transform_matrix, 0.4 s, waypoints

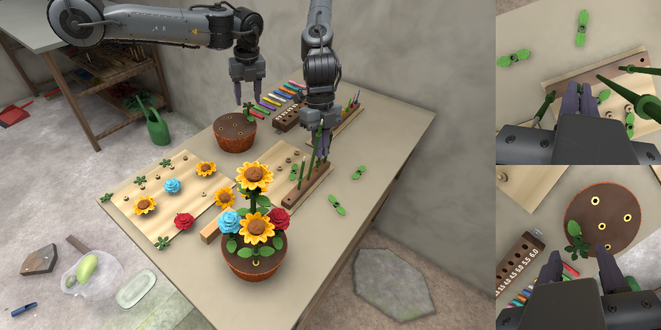R 36 75 157, 0 1 -100, -9 -100 -1, 48. L 272 200 106, 34 0 -94, 0 -100 0, 6. Base. Camera 723 -150 601, -67 22 -71, 32 95 -2
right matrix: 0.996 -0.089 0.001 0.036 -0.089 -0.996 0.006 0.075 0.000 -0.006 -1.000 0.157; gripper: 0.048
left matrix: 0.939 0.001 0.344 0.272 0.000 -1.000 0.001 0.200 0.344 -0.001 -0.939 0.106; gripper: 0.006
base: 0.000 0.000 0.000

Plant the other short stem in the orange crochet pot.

right matrix: 0.997 -0.072 0.007 0.067 -0.072 -0.997 0.004 0.020 0.007 -0.004 -1.000 0.166; gripper: 0.052
left matrix: 0.935 -0.148 0.324 0.251 -0.142 -0.989 -0.040 0.181 0.326 -0.008 -0.945 0.179; gripper: 0.000
